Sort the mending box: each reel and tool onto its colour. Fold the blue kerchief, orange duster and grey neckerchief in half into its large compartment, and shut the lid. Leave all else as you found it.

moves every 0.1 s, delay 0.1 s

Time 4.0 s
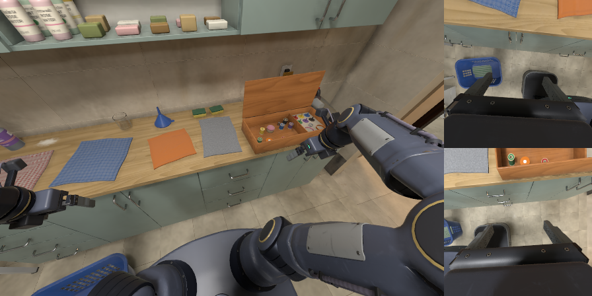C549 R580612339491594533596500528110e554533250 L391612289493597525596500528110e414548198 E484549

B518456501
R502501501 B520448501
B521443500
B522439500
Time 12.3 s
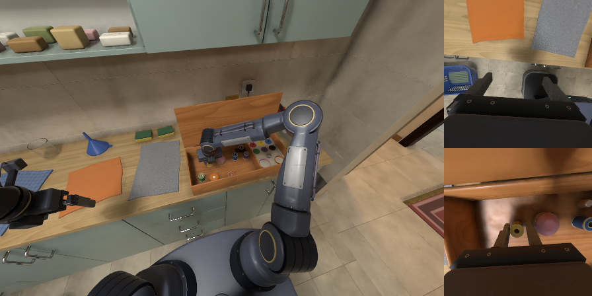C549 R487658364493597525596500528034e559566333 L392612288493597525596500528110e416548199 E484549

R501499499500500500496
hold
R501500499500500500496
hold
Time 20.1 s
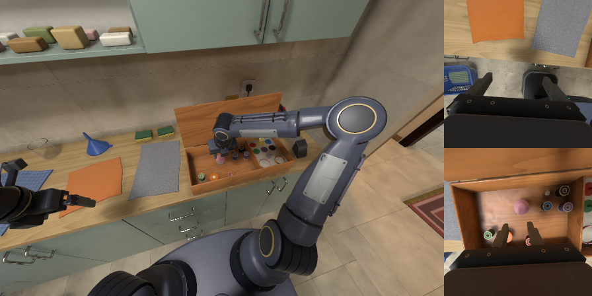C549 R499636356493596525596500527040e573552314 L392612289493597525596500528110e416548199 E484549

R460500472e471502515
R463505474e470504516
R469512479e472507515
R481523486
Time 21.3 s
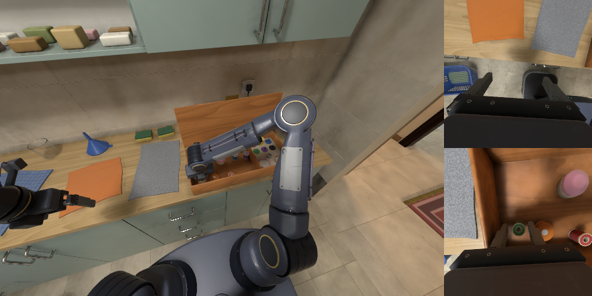C549 R478657342493597525596500527043e550560330 L392612289493597525596500528110e416548199 E484549

hold
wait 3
R501500500
R502500500
hold
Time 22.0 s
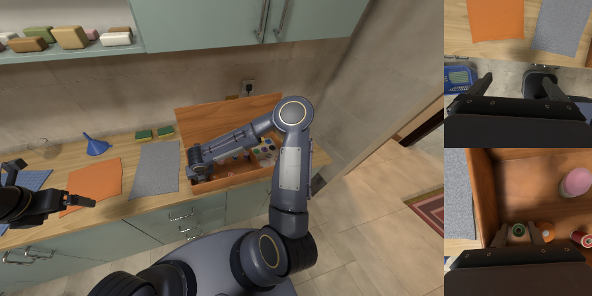C549 R478658342493596525596500527043e550561331 L392612289493597525596500528110e416548199 E484549

hold
R501499500
hold
R501499499500500500496
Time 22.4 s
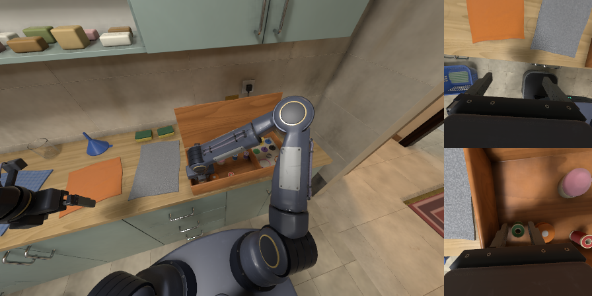C549 R478658343493596525596500527043e550561331 L392612289493597525596500528110e416548199 E484549

hold
hold
hold
R501500500500500500496
hold
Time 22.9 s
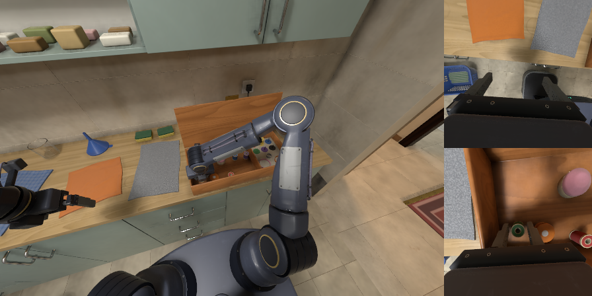C549 R479658342493597525596500527039e550561331 L392612289493597525596500528110e416548199 E484549

R501500499500500500496
R500499499
R500499499500500500496
hold
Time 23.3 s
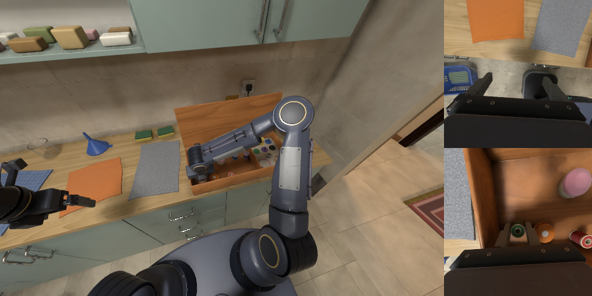C549 R478658342493597525596500527031e550561331 L392612289493597525596500528110e416548199 E484549

R501499499500500500496
hold
hold
hold
R501494499500500501496
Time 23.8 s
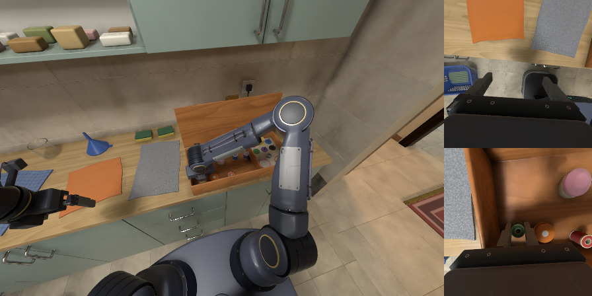C549 R478658342493597525596500527026e550561331 L392612288493597525596500528110e416548199 E484549

R501487499
R501478499
R501471500
R502464500e511488487
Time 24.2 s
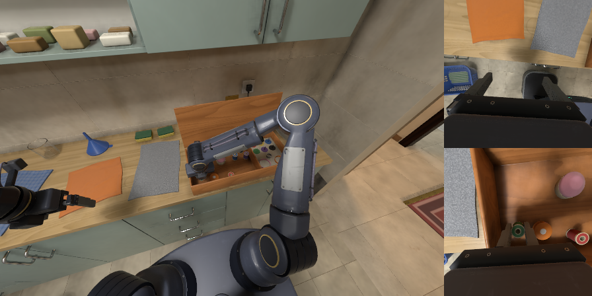C549 R478652342492597525596501527026e552559328 L392612288493597525596500528110e416548199 E484549

R504460501e513488486
R512467505e517489485
R521474511e522491483
R532485517e528493483
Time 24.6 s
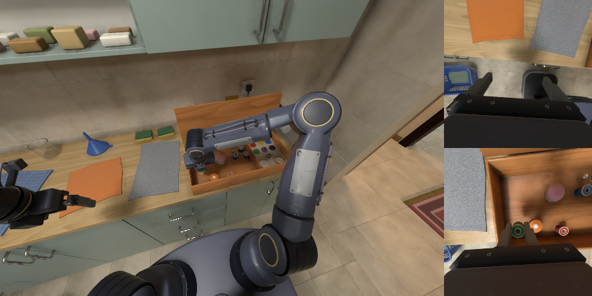C549 R481638344492597525596501527026e558554322 L392613289493597525596500528110e417548199 E484549

R540495520e530495483
R544499522e530496481
R545500523e527497480
R544499522e524498481
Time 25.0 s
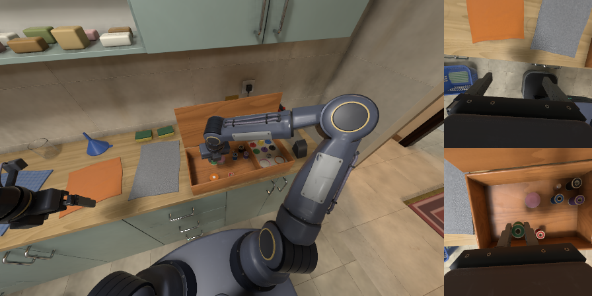C549 R496634352492597525596501527026e571551314 L392612289493597525596500528110e416548199 E484549

R543499522e521498483
R544500523e518499484
R545500523e516500485
R544499522e515501487
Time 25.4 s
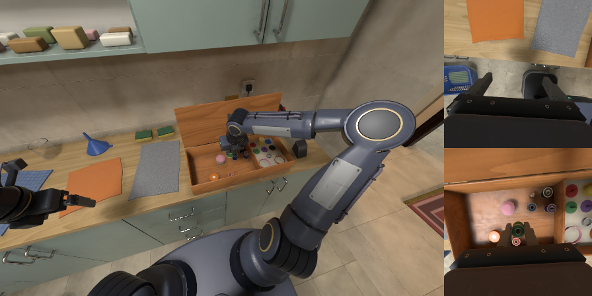C549 R515634362492597525596501527026e580550306 L392612289493597525596500528110e416548199 E484549

R543499522e513502490
R544500523e513504493
R544500523e513506495
R540500521e512507497
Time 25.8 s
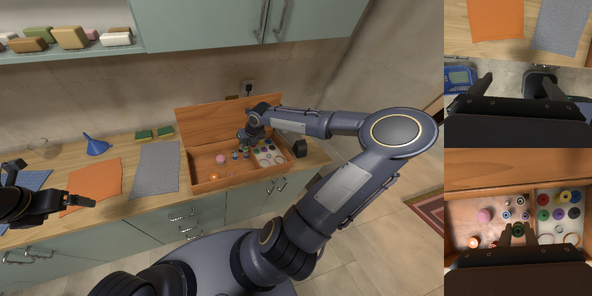C549 R534634372492597525596501527026e587551302 L392612289493597525596500528110e416548199 E484549

R535502517e510507500
R524509511e508507503
R512516505e505507506
R503516501e503506506
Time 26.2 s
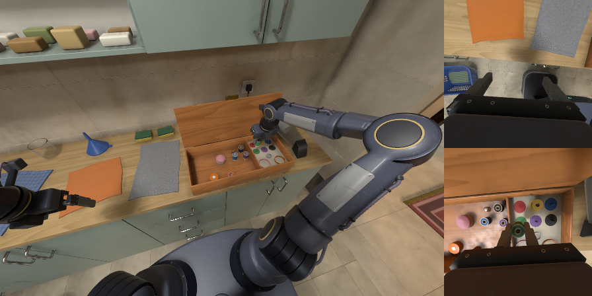C549 R548636380492597525596501527026e591554301 L391612289493597525596500528110e416548199 E484549

R500512500e502505505
R500505499
hold
R500499499
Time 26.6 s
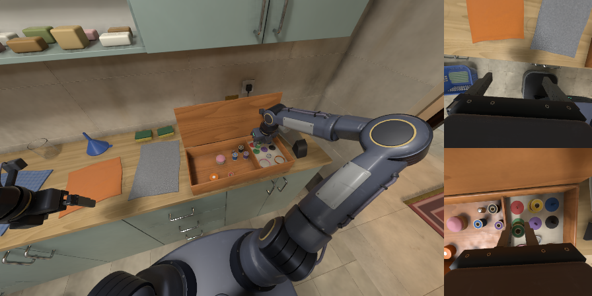C549 R549641380492597525596501527026e592556303 L392612289493597525596500528110e416548199 E484549

hold
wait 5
R499504498
R499509498
R500512499
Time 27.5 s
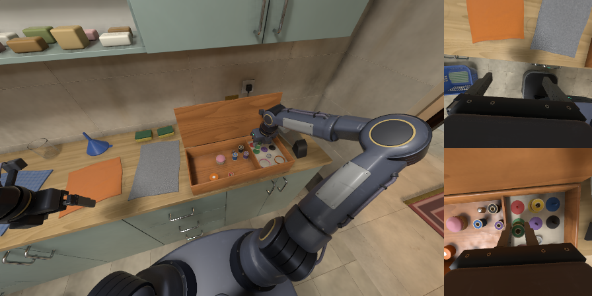C549 R549643380492597525596501527026e592557304 L392612289493597525596500528110e416548199 E484549

R501512499
R500510499
R500508499
R500505499
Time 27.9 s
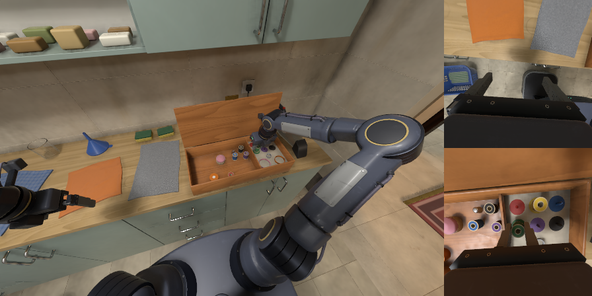C549 R549647380492597525596501527026e592558306 L392612289493597525596500528110e416548199 E484549

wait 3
R500499499500500500510
R500499499500500500509
hold
hold
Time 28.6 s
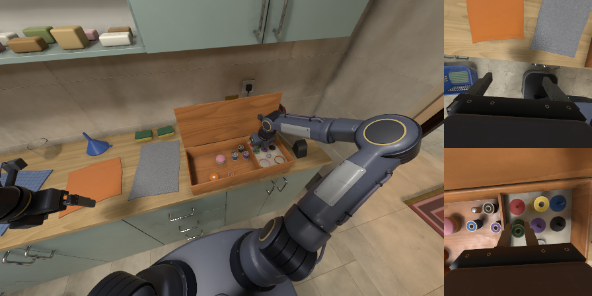C549 R549649380493597525596500527026e593559306 L392612289493597525596500528110e416548199 E484549

hold
hold
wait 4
R500493499
R500485499
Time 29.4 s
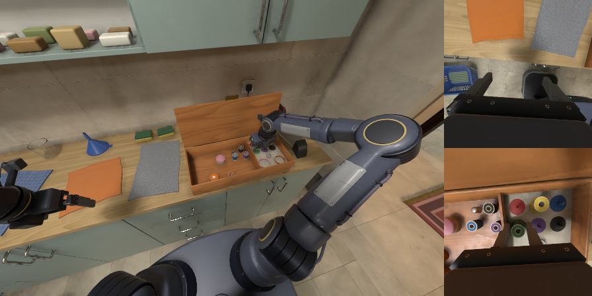C549 R549649380492597525596501527035e593559306 L392612289493597525596500528110e416548199 E484549

R500477499
R498473496e497491489
R489476488e495488487
R479484478500500500503e491485487
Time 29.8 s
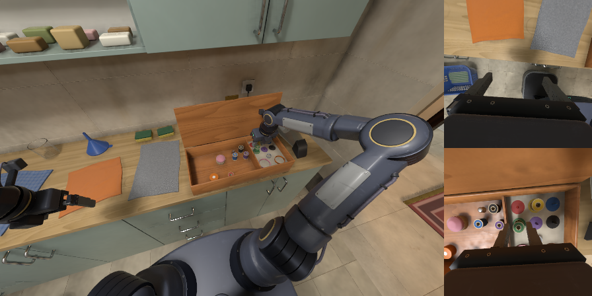C549 R548640379492597525596501527035e591555303 L392612289493597524596500528110e416548199 E484549

R470491469e488484487
R466497464500500500505e487486488
R465500463e487487490
R464500462500500500500e487489492
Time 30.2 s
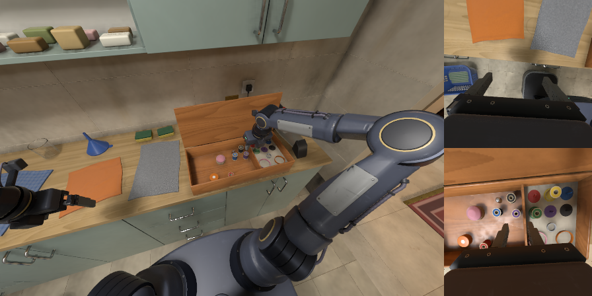C549 R537636368493597525596500527039e587549297 L392612289493597524596500528110e416548199 E484549

R464499463e488491495
R464500462500500500503e488494499
R468506467
R474513472
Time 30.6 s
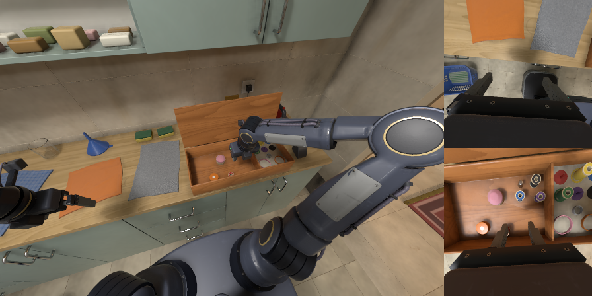C549 R521636352493596526596500527042e581545295 L392612289493597525596500528110e416548199 E484549

R484523482
R493530492
R498529498
R500525499
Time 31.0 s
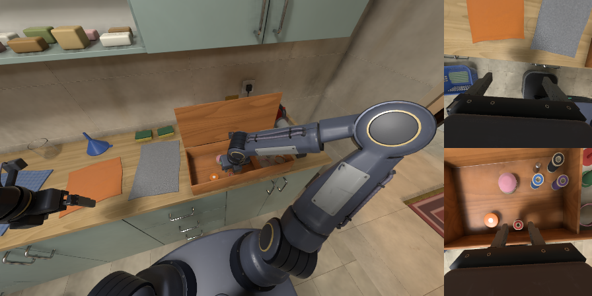C549 R513645344493596525596500527043e578547303 L392612289493597525596500528110e416548199 E484549

R500520499
R500518499
R501515499e500509513
R501511499
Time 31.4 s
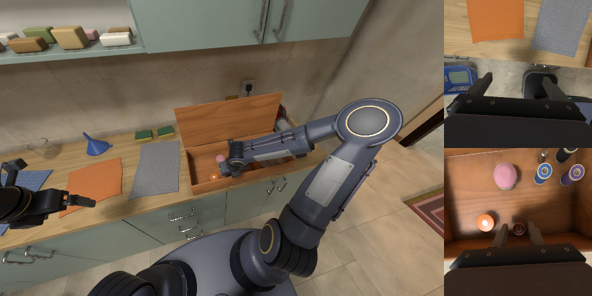C549 R513655344493597525596500527043e577551311 L392612289493597525596500528110e416548199 E484549

R501506499
hold
hold
hold
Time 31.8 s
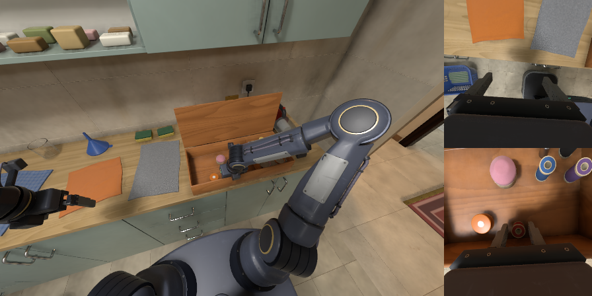C549 R513658344493597525596500527043e577553313 L392612289493597525596500528110e416548199 E484549

R500499499500500500496
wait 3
R501500500500500500496
hold
R500499499500500500496
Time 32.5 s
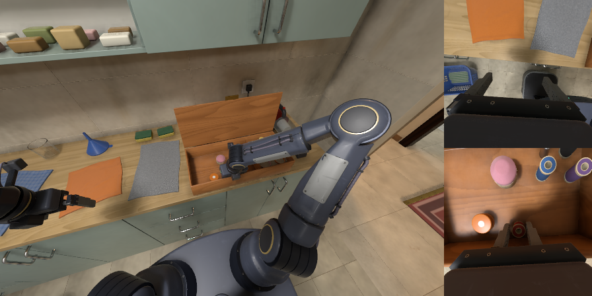C549 R513658344493597525596500527034e577553313 L392612289493597525596500528110e416548199 E484549

R500499499
R500499499500500500496
hold
R501500500500500500496
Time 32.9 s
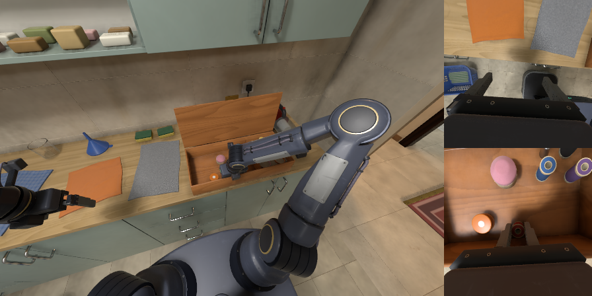C549 R513658344493597525596500527027e577553313 L392612289493597525596500528110e416548199 E484549

hold
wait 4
R500494499
R500487499
R501478500
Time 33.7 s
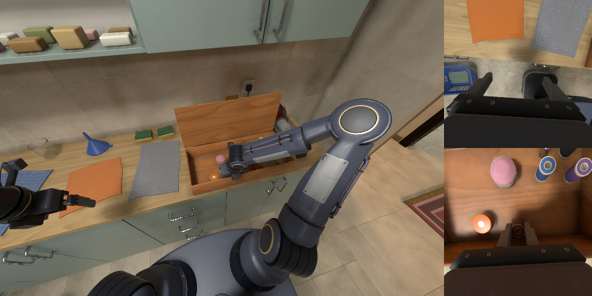C549 R513657344493597525596500527026e577553313 L392612289493597525596500528110e416548199 E484549

R501472500
R501464500
R502461502
R507465509e505490475
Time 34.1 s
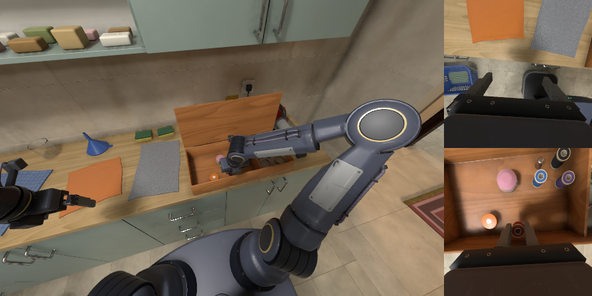C549 R513645344493597525596500527026e578547303 L392612289493597525596500528110e416548199 E484549

R513474518e507496484
R520486528e508502496
R525495535e509507505
R528499539e511510511
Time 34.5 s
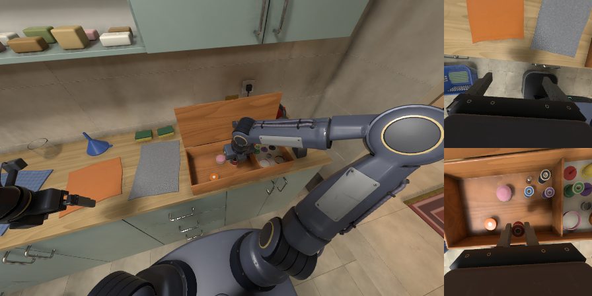C549 R518634352493597525596500527026e580545296 L392612289493597525596500528110e416548199 E484549

R528500540e511512513
R528500539e510514514
R528499539e510515515
R528499540e510516517
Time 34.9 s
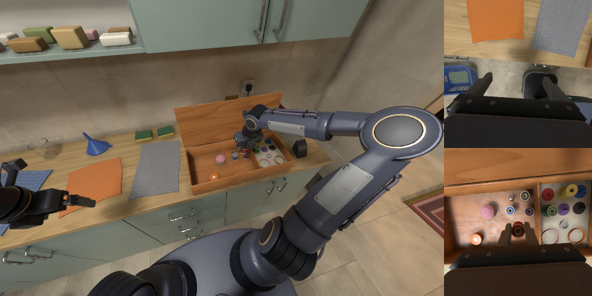C549 R530634369493597524596500527026e585550301 L392612289493597525596500528110e416548199 E484549

R528500540
R526501536
R522503531
R514509519
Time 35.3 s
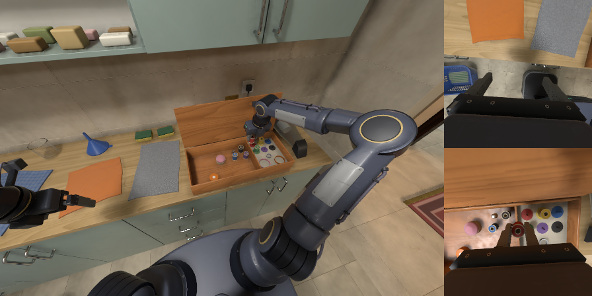C549 R542634386493597524596500527026e589558309 L392612288493597525596500528110e416548199 E484549

R507515509
R502515502
R500511499
R500505499
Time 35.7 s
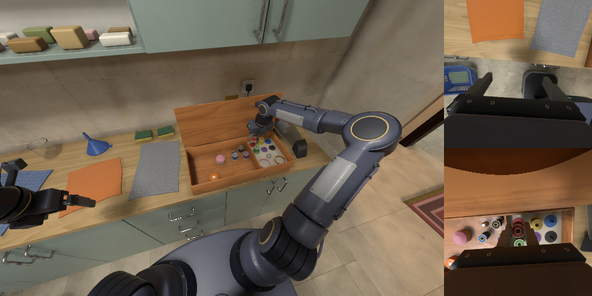C549 R546640391493597525596500527026e590562313 L392612288493597525596500528110e416548199 E484549

R499501499
hold
hold
R501504499
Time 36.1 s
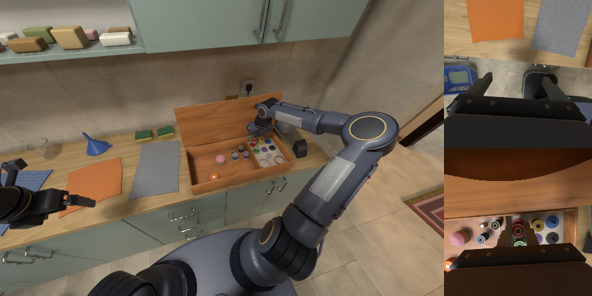C549 R546641392493597525596500527026e590562313 L392612289493597525596500528110e416548199 E484549

R501509499
R500512499e504507504
R500512499
R501510499
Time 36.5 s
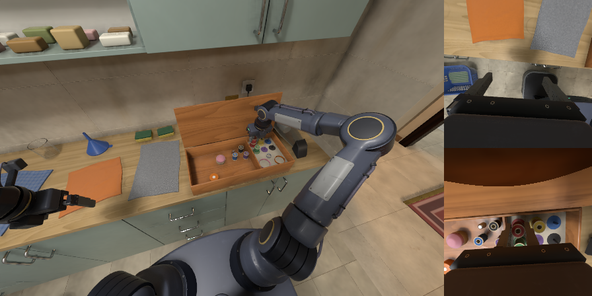C549 R546645392493597525596500527026e591564315 L392612289493597525596500528110e416548199 E484549

R500508499
R500505499
hold
hold
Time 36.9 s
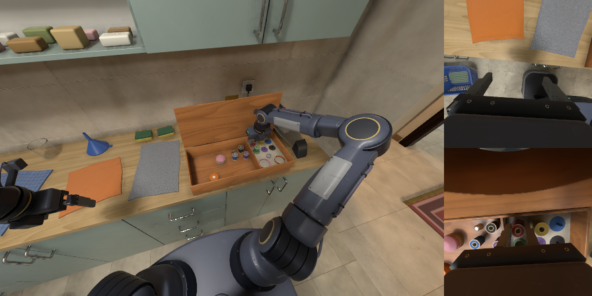C549 R546649392493597525596500527026e591565316 L392612289493597525596500528110e416548199 E484549

R500499498500500500510
R500499498500500500508
hold
hold
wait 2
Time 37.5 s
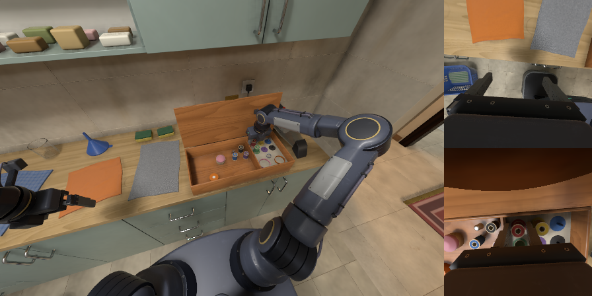C549 R546649391493597525596500527036e591565316 L392612289493597525596500528110e416548199 E484549

hold
hold
R501492499
R500484499
R499476499
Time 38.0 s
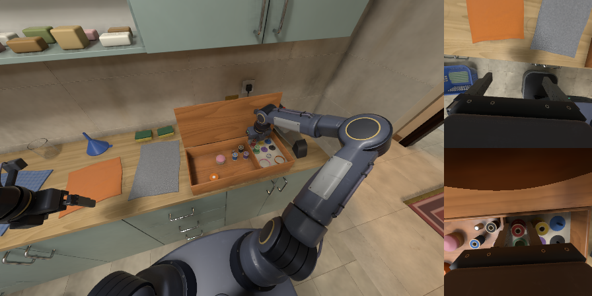C549 R546648391493597525596500527034e591565315 L392612288493597524596500528110e416548199 E484549

R497472497500500500503
R486476490
R473483481500500500505e493489493
R464492474
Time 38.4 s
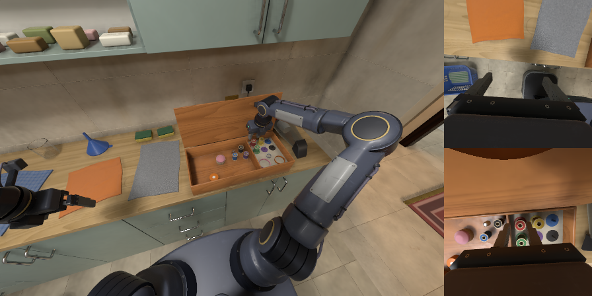C549 R543638390493597525596500527034e589560312 L391612288493597524596500528110e416548199 E484549

R459497470500500500503
R459503471
R464508475
R478520483e494504511
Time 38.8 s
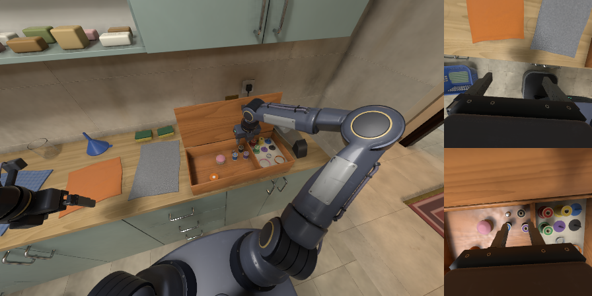C549 R527636379493597525596500527042e583556311 L392612289493597525596500528110e416548199 E484549

R489530490e498510514
R496530496500499501500e500511513
R499526498e500510511
R500521499e500509510
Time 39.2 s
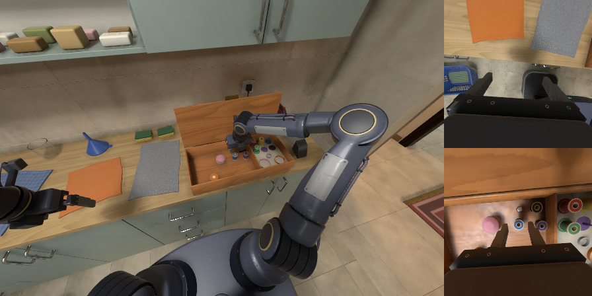C549 R520647374493597525596500527042e581558316 L392612288493597524596500528110e416548199 E484549

R501518500
R500515499
R500512499
R500506499
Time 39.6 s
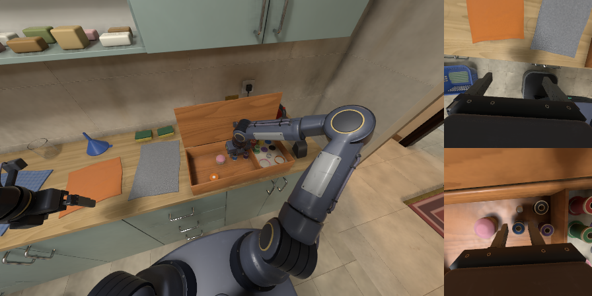C549 R520656374493597525596500527042e581562320 L392612289493597525596500528110e416548199 E484549

R501501499
hold
hold
R500499499500500500496
